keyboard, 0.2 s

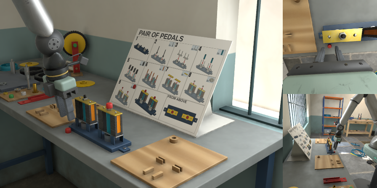R -227 377 995, 11 99 10, 67 0 -74, 34. Camera 1196, 0 30 95, 100 1 0

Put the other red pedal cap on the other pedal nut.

> f11
